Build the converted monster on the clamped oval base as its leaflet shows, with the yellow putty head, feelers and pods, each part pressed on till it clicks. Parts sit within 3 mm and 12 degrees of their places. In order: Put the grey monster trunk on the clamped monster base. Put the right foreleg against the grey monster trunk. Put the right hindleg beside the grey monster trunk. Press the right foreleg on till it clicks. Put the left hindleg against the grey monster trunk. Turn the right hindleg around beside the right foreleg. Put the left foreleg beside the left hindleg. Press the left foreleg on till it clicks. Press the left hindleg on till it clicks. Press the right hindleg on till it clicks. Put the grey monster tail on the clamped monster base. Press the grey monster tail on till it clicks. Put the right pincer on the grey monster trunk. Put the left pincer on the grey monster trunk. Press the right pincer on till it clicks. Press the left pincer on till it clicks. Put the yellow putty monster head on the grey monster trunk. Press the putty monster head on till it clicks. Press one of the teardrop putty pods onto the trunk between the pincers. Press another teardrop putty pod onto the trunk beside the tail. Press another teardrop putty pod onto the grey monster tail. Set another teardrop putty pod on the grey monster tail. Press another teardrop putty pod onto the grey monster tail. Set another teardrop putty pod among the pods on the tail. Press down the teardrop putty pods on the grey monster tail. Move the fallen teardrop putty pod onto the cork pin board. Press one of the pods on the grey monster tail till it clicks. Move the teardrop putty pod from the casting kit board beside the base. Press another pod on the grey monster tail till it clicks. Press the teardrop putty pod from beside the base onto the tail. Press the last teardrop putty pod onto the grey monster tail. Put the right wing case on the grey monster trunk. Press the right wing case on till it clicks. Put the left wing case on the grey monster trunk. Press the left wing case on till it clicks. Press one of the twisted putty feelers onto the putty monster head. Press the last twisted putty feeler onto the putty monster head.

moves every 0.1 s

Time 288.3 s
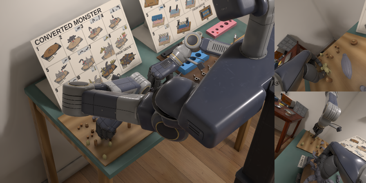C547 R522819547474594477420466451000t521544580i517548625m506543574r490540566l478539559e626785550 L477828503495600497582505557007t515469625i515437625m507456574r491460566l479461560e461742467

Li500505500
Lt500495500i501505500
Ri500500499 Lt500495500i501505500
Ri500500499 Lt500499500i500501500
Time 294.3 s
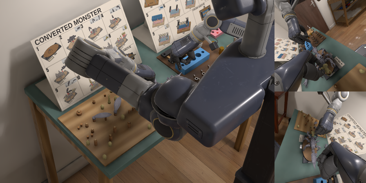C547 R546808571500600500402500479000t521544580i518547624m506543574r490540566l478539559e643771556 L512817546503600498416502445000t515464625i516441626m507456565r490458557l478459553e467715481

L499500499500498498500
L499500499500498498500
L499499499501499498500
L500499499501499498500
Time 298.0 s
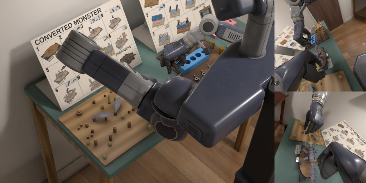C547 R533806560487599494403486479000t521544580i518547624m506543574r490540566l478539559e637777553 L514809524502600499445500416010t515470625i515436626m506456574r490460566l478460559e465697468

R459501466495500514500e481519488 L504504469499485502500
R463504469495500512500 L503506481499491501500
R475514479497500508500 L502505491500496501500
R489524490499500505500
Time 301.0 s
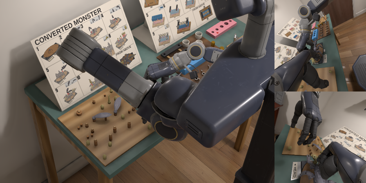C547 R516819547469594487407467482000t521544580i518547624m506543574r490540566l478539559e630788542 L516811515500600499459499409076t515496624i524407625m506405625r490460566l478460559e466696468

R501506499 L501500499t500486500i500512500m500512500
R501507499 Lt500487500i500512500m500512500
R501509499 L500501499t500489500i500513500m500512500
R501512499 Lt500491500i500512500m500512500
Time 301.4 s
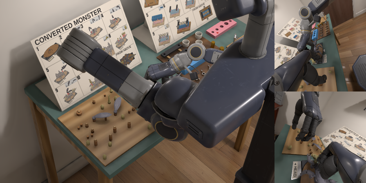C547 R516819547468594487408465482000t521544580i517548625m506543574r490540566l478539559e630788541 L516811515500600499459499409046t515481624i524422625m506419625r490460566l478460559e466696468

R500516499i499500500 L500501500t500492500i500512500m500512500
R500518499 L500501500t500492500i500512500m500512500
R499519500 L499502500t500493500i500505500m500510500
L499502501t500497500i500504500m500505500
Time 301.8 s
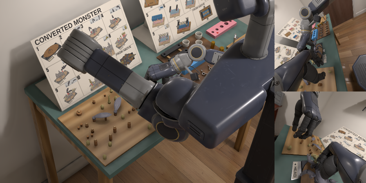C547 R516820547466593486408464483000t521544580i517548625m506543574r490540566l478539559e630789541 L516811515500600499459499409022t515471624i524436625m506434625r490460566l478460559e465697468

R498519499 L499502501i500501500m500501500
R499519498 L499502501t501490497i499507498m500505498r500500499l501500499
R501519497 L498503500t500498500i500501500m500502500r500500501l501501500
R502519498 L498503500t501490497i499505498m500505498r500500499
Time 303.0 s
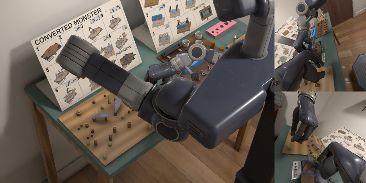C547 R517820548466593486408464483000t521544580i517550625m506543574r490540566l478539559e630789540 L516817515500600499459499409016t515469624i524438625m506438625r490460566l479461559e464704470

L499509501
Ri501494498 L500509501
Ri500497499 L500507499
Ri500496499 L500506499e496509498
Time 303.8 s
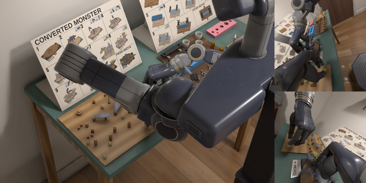C547 R516821549467593487408465483000t521544580i517548625m506543574r490540566l478539559e630789540 L516823515500600498460498408016t515469624i524438625m506438625r490460566l479461559e462711470

hold
R501506495i500496499 L499505500
R500500494i500496499 L499511500501501500500
R499494494 L499513499
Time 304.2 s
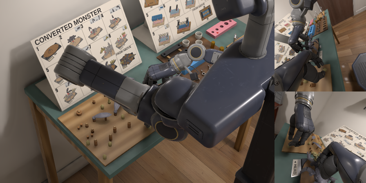C547 R517821549468594487408466482000t521544580i517548625m506543574r490540566l478539559e630789541 L516826515500600498459498409016t515469624i524438625m506438625r490460566l479461559e461713470

R499486493 L499511499e496514497
R500477494 L501508498e497513497
R503472499501500499500i500501500 L501506498e498509498
R512472508501500497500 Le500505500
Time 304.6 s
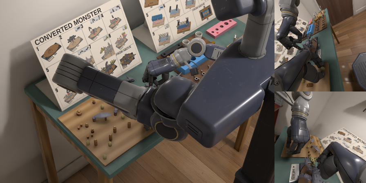C547 R517812547469594487407467482000t521544580i518545624m506543574r490540566l478539559e630787544 L515830515500600499459499409016t515469624i524438625m506438625r490460566l479461559e460718469

R522476519502500494500 L501502500
R534486528504500491500e517479520 L501501500
R543495534504500489500i499504502
R546499536504499488500
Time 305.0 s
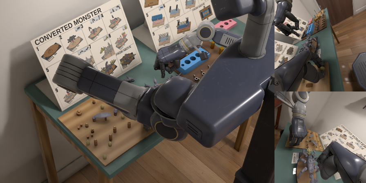C547 R531806559481598492404480481000t521543580i518545624m506543574r490540566l478539559e637779551 L515830515500600499459499409016t515469624i524438625m506438625r490460566l479461559e460719469

R544499535505499487500i500502501
R539500531505500489500e516479510
R532501525503500491500
R521505516502500494500
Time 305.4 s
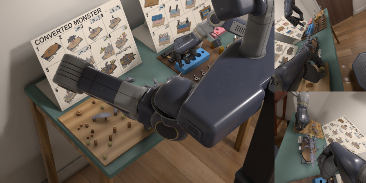C547 R548806573497600498402497479000t521544580i518548624m506543574r490540566l478539559e645771554 L515830515500600499459499409016t515469624i524438625m506438625r490460566l479461559e460719469

R511509508502500496500
R505507502
hold
R500500499500500500500
hold
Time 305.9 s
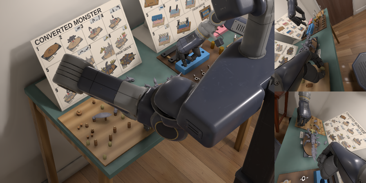C547 R551809576500600499402500479000t521544580i518547624m506543574r490540566l478539559e646770554 L515830515500600499459499409016t515469624i524438625m506438625r490460566l479461559e460719469

Lt500497500i500503500m500504500
Lt500496500i500504500m500505500
Li500504500m500505500
Lt500497500i500504500m500505500
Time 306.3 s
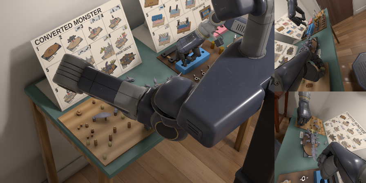C547 R551809576500600499402500479000t521544580i518547624m506543574r490540566l478539559e645770554 L515830515500600499459499409009t515466624i524441625m506443625r490460566l479461559e460719469

Lt500501500i500505500m500505500
Li500501500m500501500
Lt500495499m500501499r500500499
Lt500493498i499500499r500500497l500500498
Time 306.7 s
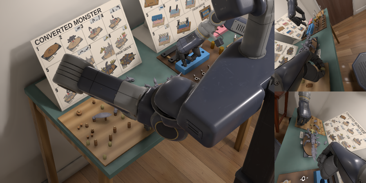C547 R551809576500600499402500479000t521544580i518547624m506543574r490540566l478539559e645770554 L515830515500600499459499409008t515467624i524443625m506445626r490460566l479461559e460719469

Lt500492498i499501499m500502498
Lt500495499i499503499m500503499r500500497l501500497
Lr500500497e500501500
Lr500500497l500499498e497505494
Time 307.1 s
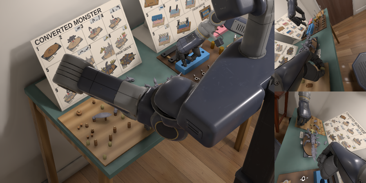C547 R551809576500600499402500479000t521544580i518547624m506543574r490540566l478539559e645770554 L515830515500600499459499409007t515465624i524443625m506444626r490460562l479461556e460719469

Ll500499498e494511487
Le493512485
Lr500499498l500499499e493514484
L500500499e493515482
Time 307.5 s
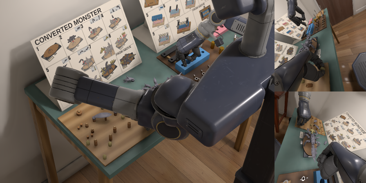C547 R551809576500600499402500479000t521544580i518547624m506543574r490540566l478539559e645770554 L515830515500600498459499409007t515465624i524443625m506445626r490459560l479460554e457724463

Le495516483
Le496516483
Le496516482
Le497518481
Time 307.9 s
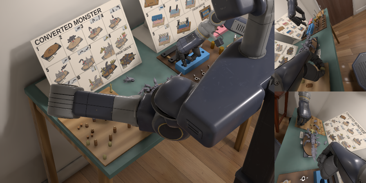C547 R551809576500600499402500479000t521544580i518547624m506543574r490540566l478539559e645770554 L515830515500600498459498409006t515465624i524443625m506445626r490459559l479459554e455731455

Le498518481
Le500521480
Le501524477
Le503526477
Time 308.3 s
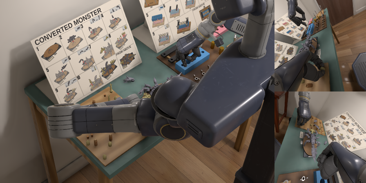C547 R551809576500600499402500479000t521544580i518547624m506543574r490540566l478539559e645770554 L515830515500600498459498409006t515465624i524443625m506445626r490459559l479459554e455740445

Le506528476
Le509531475
Le513534474
Le517536474
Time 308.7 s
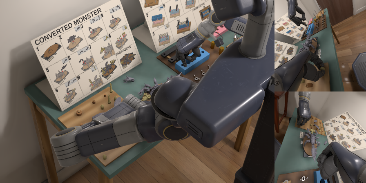C547 R551809576500600499402500479000t521544580i518547624m506543574r490540566l478539559e645770554 L515830515500600498459498409006t515465624i524443625m506445626r490459559l479459554e459754434

Le521537475
L501498500e518529482
L501495500e509513493
L500490499
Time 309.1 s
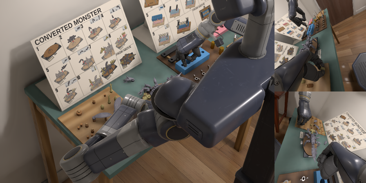C547 R551809576500600499402500479000t521544580i518547624m506543574r490540566l478539559e645770554 L515829515500600498459498409006t515465624i524443625m506445626r490459559l479459554e466765426

L500485499
L500477499
L501465500
L502459508500498501500
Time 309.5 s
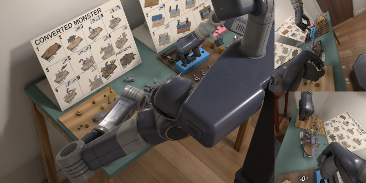C547 R551809576500600499402500479000t521544580i518547624m506543574r490540566l478539559e645770554 L515817516499600499459498409006t515465624i524443625m506445626r490459559l479459554e463761426

L504458523500493501500
L507468540500488501500e498502549
L508485555500484501500e506508562
L509497559501482501500e514510562
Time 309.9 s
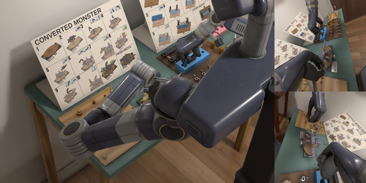C547 R551809576500600499402500479000t521544580i518547624m506543574r490540566l478539559e645770554 L518806535499600498478498403006t515465624i524443625m506445626r490459559l479459554e463762446

L509500554501483501500e517507555
L506504540501488501500e515504539
L503512522501493501500e511506519
L501516508e507508504
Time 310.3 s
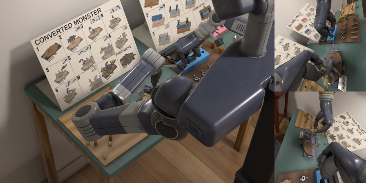C547 R551809576500600499402500479000t521544580i518547624m506543574r490540566l478539559e645770554 L520809550498600498493498400006t515465624i524443625m506445626r490459559l479459554e469764464

L500516501e504508498
L499512498501500500500e502505496
hold
L500501499t500494498i500501499r499499499
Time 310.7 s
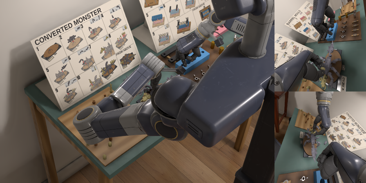C547 R551809576500600499402500479000t521544580i518547624m506543574r490540566l478539559e645770554 L520813550498600499494499400006t515465624i524443625m506445626r490459559l479459554e471766463

hold
hold
L499500498502500499500
hold
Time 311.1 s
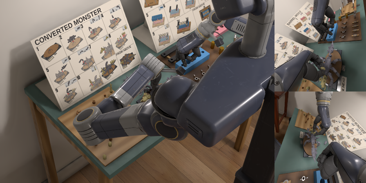C547 R551809576500600499402500479000t521544580i518547624m506543574r490540566l478539559e645770554 L520814551499600500494500400006t515464624i524442625m506444626r490458559l478459554e471767462

hold
L499500499
L499501499
L500502499
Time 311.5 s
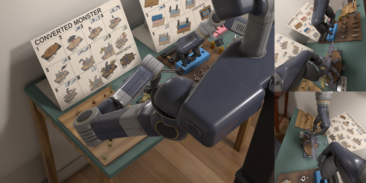C547 R551809576500600499402500479000t521544580i518547624m506543574r490540566l478539559e645770554 L520814551499600500494500400006t515464624i524442625m506444626r490458559l478459554e471767461

L500503499
L500504499t500496499m499504498
L500504498
L500503499
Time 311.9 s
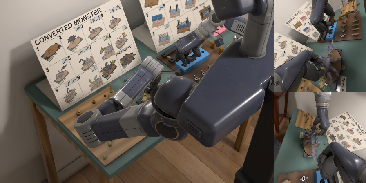C547 R551809576500600499402500479000t521544580i518547624m506543574r490540566l478539559e645770554 L520816551499600500494500400006t515464624i524443625m506445625r490458559l478459554e471768461

hold
hold
L500502499t500493498i500502500
L500503499t501487495i499506499m500506497
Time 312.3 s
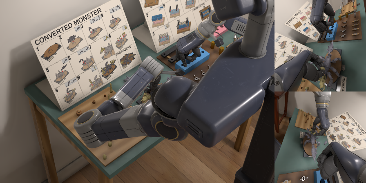C547 R551809576500600499402500479000t521544580i518547624m506543574r490540566l478539559e645770554 L520816551499600501494501400005t515464624i524443625m506446625r490458559l478459554e471768461

L500504498t502480492i498509497m500509495l500500499
L500506499t502480492r500499498l500499498
L500507499500500500500
L500508499r500499498l500499498
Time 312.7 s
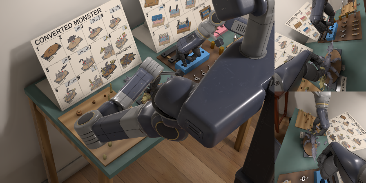C547 R551809575500600499402500479000t521544580i518547624m506543574r490540566l478539559e645770554 L520816551499600501494501400004t515463623i524444625m506446624r490457557l478458552e471768460

L500510499
L500511499
hold
hold
L500506499
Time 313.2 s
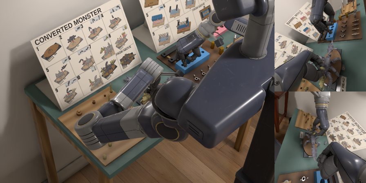C547 R551809575500600499402500479000t521544580i518547624m506543574r490540566l478539559e645770554 L520817551499600502493502400004t515464623i524444625m506447624r490457556l478458551e471769460

L501502499
L501499499
L501497499
L501497499
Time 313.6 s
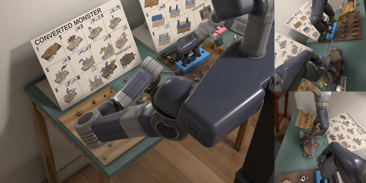C547 R551809576500600499402500479000t521544580i518547624m506543574r490540566l478539559e645770554 L520816551499600500494500400003t515463623i524444625m506447624r490457556l478458551e471769460

L501497499t502481493i498510497
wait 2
Lt501486495i498508497m500506497
Lt500495499i499503499m500502499
Lt500501500i500499500m500499500
Lt500502500i500498500m500497500
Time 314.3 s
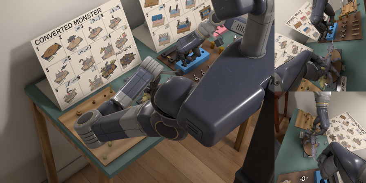C547 R551809576500600499402500479000t521544580i518547624m506543574r490540566l478539559e645770554 L520816551499600501494501400005t516465624i524443626m506447624r490457556l478458551e471768460

Lt500503499i500496500m500496500
Li500496500m500496500
Lt500502500m500497500
Lt500501500i500498500m500496500r500501501l500501501
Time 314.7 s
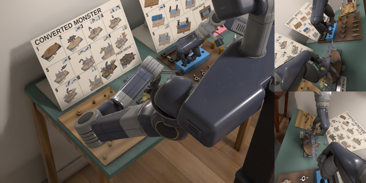C547 R551809576500600499402500479000t521544580i518547624m506543574r490540566l478539559e645770554 L520815551499600501493501400012t515467623i524439625m506442624r490457556l478458551e471768461

Lt500501501m500496501r500502504l500500503
Lr500501503l500501504
Lt500501501m500498501r500501507l501502506
L500497499i499500500
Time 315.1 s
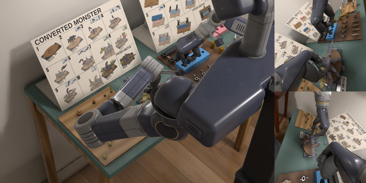C547 R551809576500600499402500479000t521544580i518547624m506543574r490540566l478539559e645770554 L520815551499600501494501400015t515468624i524438625m506439625r490459562l478460557e471768461

L500493499l501500502
L500488498m500499500r500500502l501500502e496493503
L499484497r500500502e494490503
L493483493500501500500
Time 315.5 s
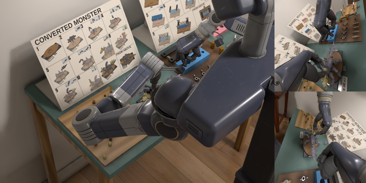C547 R551809576500600499402500479000t521544580i518547624m506543574r490540566l478539559e645770554 L519810550499600501493501400016t515469625i523438625m506438625r490460566l479461559e470766461

L486485487500502500500
L474491478500504500500
L463497470499507500500
L456499464499508499500e484486449
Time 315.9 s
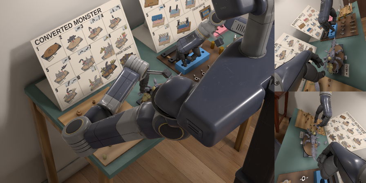C547 R551809576500600499402500479000t521544580i518547624m506543574r490540566l478539559e645770554 L507807540499600500486500401016t515469625i523438625m506437625r490459566l479461559e464763449

L455501463499508499500
L460510467499507500500
L469521474499506500500
L482529485
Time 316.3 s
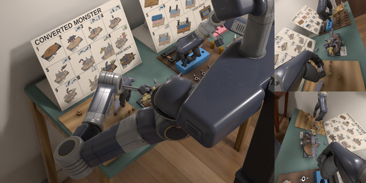C547 R551809576500600499402500479000t521544580i518547624m506543574r490540566l478539559e645770554 L491813527500600499476499403016t515469625i523438625m506437625r490459566l479461559e462759429

L494532495
L500527499e504508501
L500518499e502504502
L500508499500500500500e501502501
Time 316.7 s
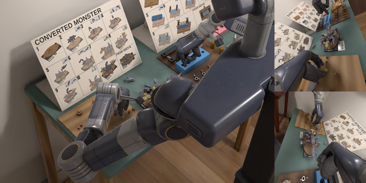C547 R551809576500600499402500479000t521544580i518547624m506543574r490540566l478539559e645770554 L490823527500600499476499403016t515469625i523438625m506437625r490459566l479461559e464763427

Le501502501
L501500499
hold
L501500499
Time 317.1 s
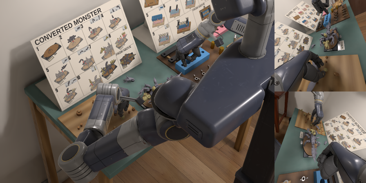C547 R551809576500600499402500479000t521544580i518547624m506543574r490540566l478539559e645770554 L490824527500600499476499403016t515469625i523438625m506437625r490459566l479461559e465764427

L501505499
L501510499499501500500
L500512499
L500511500
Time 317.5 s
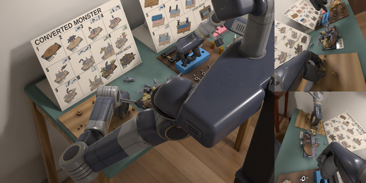C547 R551809576500600499402500479000t521544580i518547624m506543574r490540566l478539559e645770554 L490828527500600498475498403016t515469625i523438625m506437625r490459566l479461559e465765428

L501509500
L501506499
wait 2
L500500499
hold
